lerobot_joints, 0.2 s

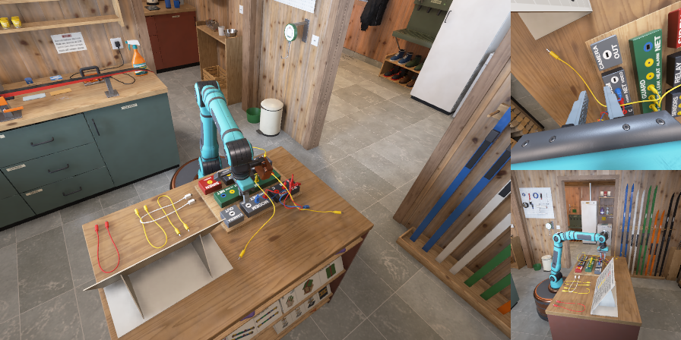R joints -5 9 79 6 91 -98, 747 86 192, -1 10 -100, -97 -24 -1, 30. Base. Camera 1442 -65 979, -71 20 -67, 23 97 4
{"j1.pos": -5.3, "j2.pos": 9.3, "j3.pos": 79.3, "j4.pos": 5.7, "j5.pos": 91.4, "j6.pos": -98.4, "grip.pos": 27, "forward.pos": 0.0, "left.pos": 0.0, "turn_left.pos": 0.0}

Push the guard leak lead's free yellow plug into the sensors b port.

{"j1.pos": -7.7, "j2.pos": 14.6, "j3.pos": 75.8, "j4.pos": -9.3, "j5.pos": 84.4, "j6.pos": -115.9, "grip.pos": 27, "forward.pos": 0.1, "left.pos": 0.1, "turn_left.pos": 0.0}
